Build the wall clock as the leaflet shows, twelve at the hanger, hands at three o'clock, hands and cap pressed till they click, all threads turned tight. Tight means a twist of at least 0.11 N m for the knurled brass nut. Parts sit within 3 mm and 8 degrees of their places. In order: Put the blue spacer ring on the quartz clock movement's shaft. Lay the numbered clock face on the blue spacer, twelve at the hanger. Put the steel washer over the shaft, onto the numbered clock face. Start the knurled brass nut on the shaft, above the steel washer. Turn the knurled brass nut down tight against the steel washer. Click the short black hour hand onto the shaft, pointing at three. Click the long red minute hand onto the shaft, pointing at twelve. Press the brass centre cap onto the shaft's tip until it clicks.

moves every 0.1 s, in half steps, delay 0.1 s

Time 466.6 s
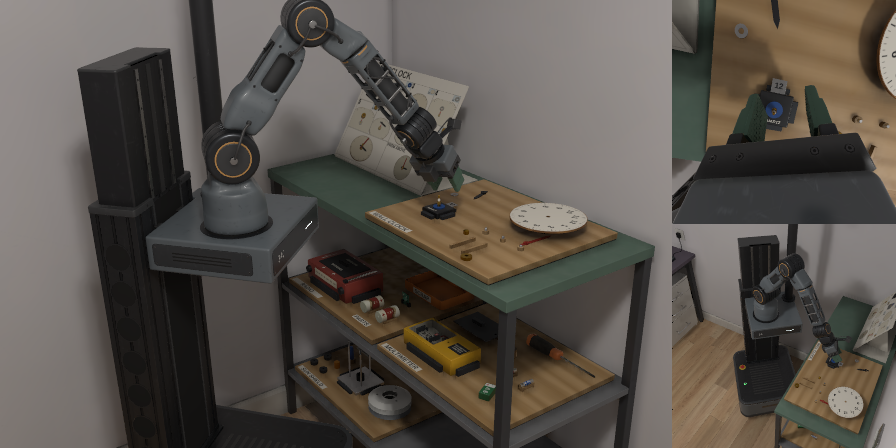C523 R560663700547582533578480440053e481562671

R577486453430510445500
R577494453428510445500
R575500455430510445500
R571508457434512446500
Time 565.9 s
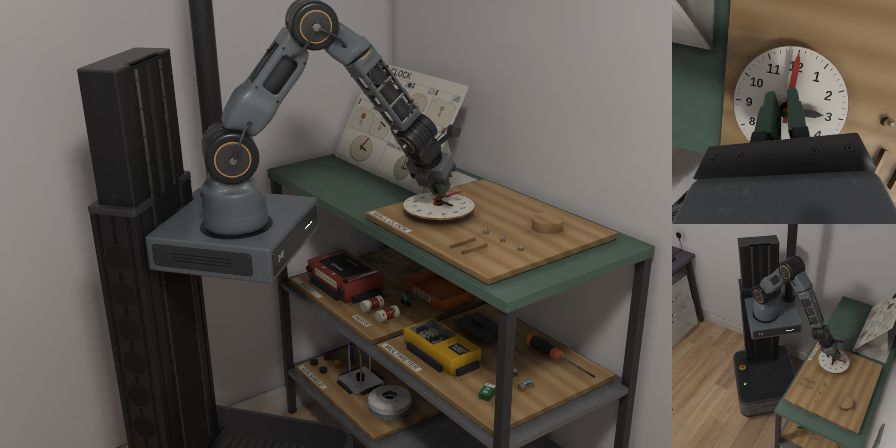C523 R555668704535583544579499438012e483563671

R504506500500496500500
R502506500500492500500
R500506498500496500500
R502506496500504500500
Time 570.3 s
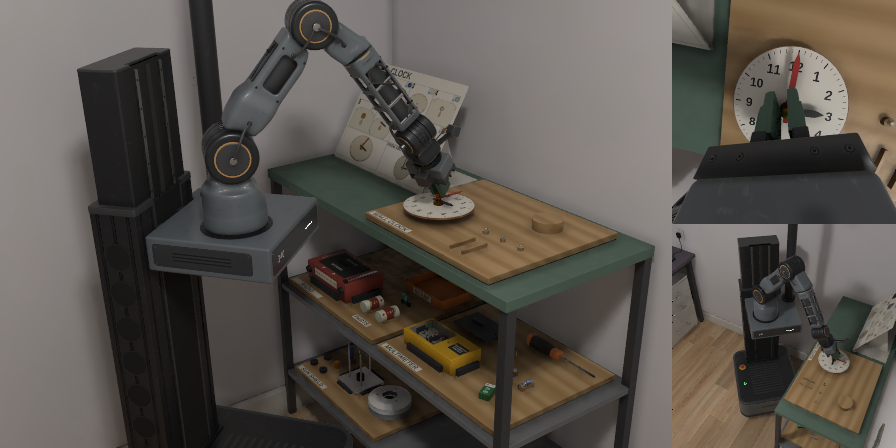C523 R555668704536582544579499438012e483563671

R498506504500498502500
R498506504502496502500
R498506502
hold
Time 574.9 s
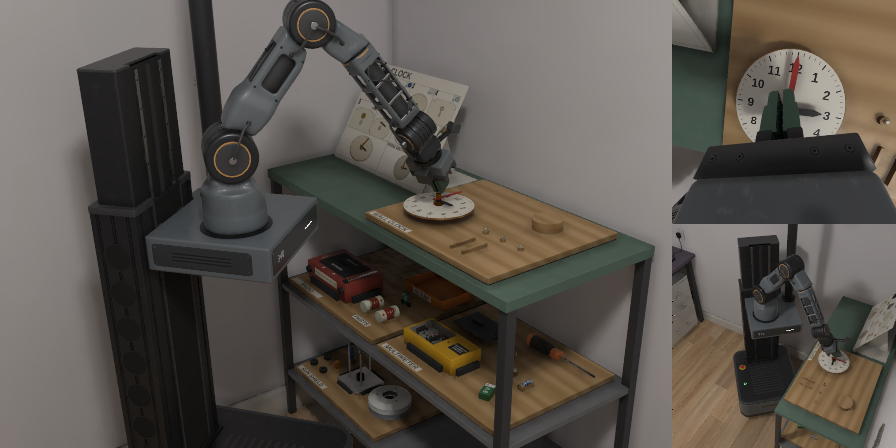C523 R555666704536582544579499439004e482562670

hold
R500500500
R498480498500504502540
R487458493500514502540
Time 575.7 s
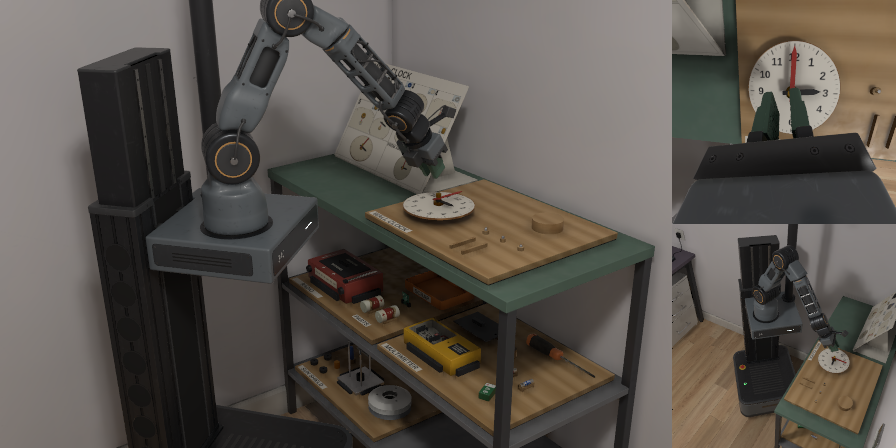C523 R549654701540584537568500427022e471556669

R483472491500508500540
R492486497500504500540
R498496500500502500540
R500500500500500500540
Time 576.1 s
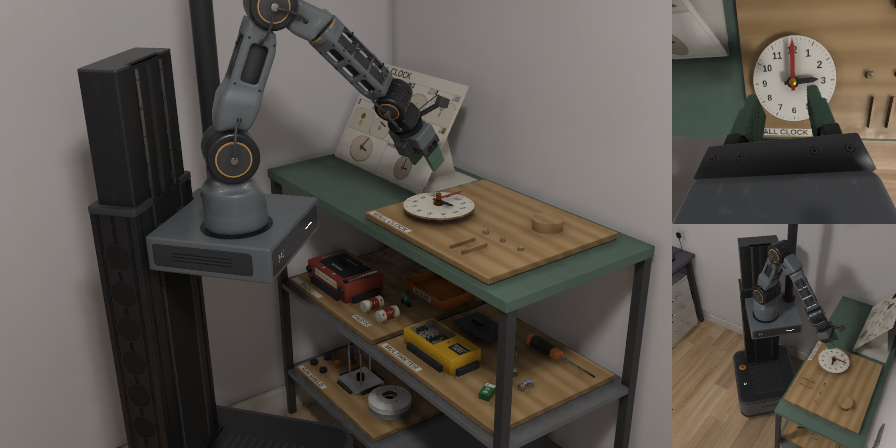C523 R546649699542584535563500422058e463552667

R500500500500500500532
hold
R500500500
hold
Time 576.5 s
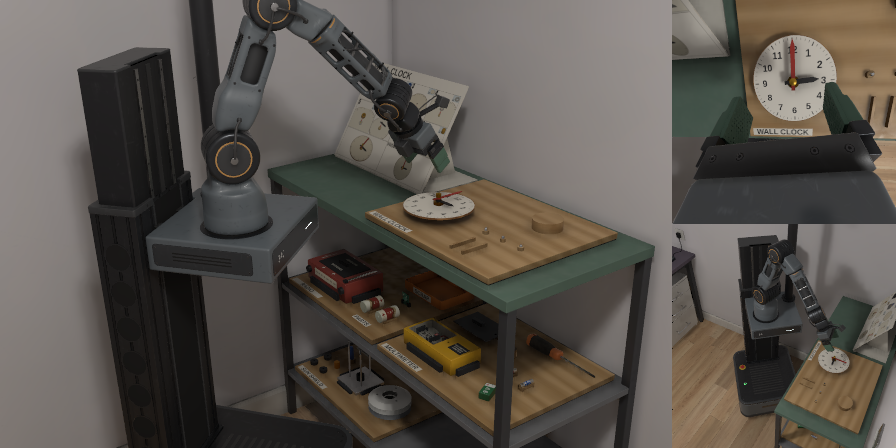C523 R546649699542584534563500422093e462552667

hold
hold
hold
hold
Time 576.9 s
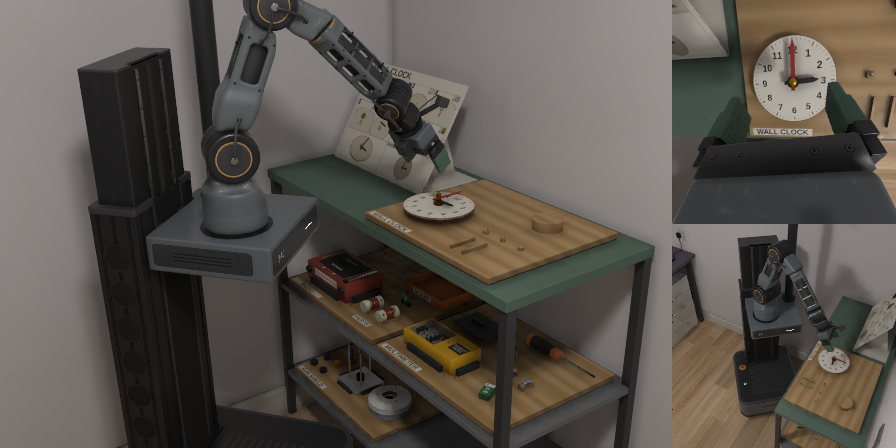C523 R546649699542584534563500422094e463552667

hold
hold
hold
hold
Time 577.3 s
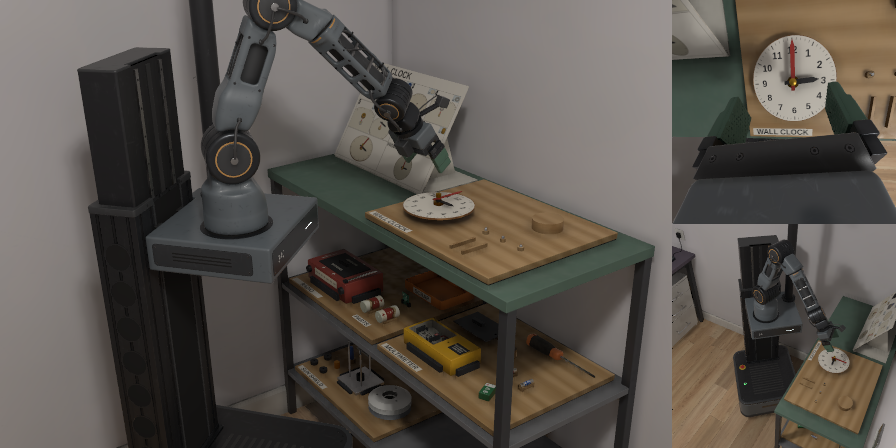C523 R546649699542584534563500422094e463552667

done
